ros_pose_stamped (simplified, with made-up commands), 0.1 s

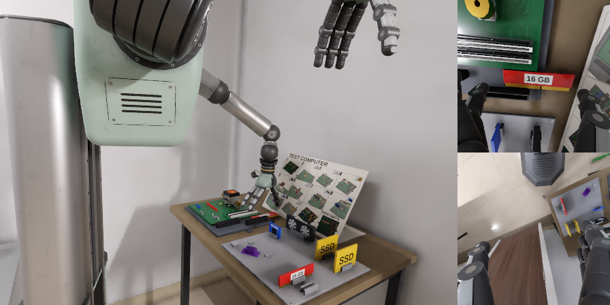R 385 -142 574, 0 0 -100, 0 100 0, 126, tips 0 -75 145, 23 74 147, 0 74 147, -23 74 147. L 488 497 58, -2 -1 -100, 94 35 -2, 126, tips 0 75 145, 23 -98 132, 0 -74 147, -23 -97 134. Base. Camera 91 -561 482, 21 96 -18, 98 -20 5
right_pose: {position: {x: 0.3847, y: -0.1424, z: 0.5743}, orientation: {x: 0.000, y: -1.000, z: 0.001, w: 0.001}}
right_gripper: {position: 0.1261}
right_thumb: {thumb_x: 0.0000, thumb_y: -0.0753, thumb_z: 0.1451}
right_index: {index_x: 0.0230, index_y: 0.0736, index_z: 0.1467}
right_middle: {middle_x: 0.0000, middle_y: 0.0736, middle_z: 0.1467}
right_ring: {ring_x: -0.0230, ring_y: 0.0736, ring_z: 0.1467}
left_pose: {position: {x: 0.4881, y: 0.4967, z: 0.0582}, orientation: {x: -0.570, y: -0.822, z: 0.010, w: 0.007}}
left_gripper: {position: 0.1261}
left_thumb: {thumb_x: 0.0000, thumb_y: 0.0754, thumb_z: 0.1448}
left_index: {index_x: 0.0230, index_y: -0.0984, index_z: 0.1323}
left_middle: {middle_x: 0.0000, middle_y: -0.0737, middle_z: 0.1466}
left_ring: {ring_x: -0.0230, ring_y: -0.0969, ring_z: 0.1341}
base: {forward: 0.0000, left: 0.0000, turn_left: 0.000}

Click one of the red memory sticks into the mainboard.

right_pose: {position: {x: 0.3850, y: -0.1425, z: 0.5741}, orientation: {x: 0.000, y: -1.000, z: 0.000, w: 0.001}}
left_pose: {position: {x: 0.4852, y: 0.4958, z: 0.0640}, orientation: {x: -0.570, y: -0.822, z: 0.011, w: 0.008}}
left_thumb: {thumb_x: 0.0000, thumb_y: 0.0754, thumb_z: 0.1449}
left_index: {index_x: 0.0230, index_y: -0.1024, index_z: 0.1293}
left_middle: {middle_x: 0.0000, middle_y: -0.0742, middle_z: 0.1460}
left_ring: {ring_x: -0.0230, ring_y: -0.1030, ring_z: 0.1289}
